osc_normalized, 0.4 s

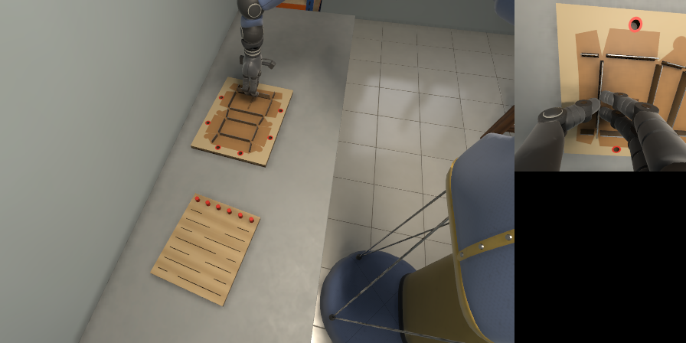R 740 -598 51, 4 0 -100, 9 100 0, 0, tips 0 -11 176, 15 9 178, -15 8 178. Base. Camera 495 257 904, 14 -48 -86, -97 -22 -4

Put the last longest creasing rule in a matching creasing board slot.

[-0.014, 0.002, -0.018, 0.000, 0.000, 0.012, 1.00, 0.000, 0.000, 0.000, 0.000, 0.000, 0.000, 0.000, 0.000, 0.000, 0.000, 0.000, 0.000]
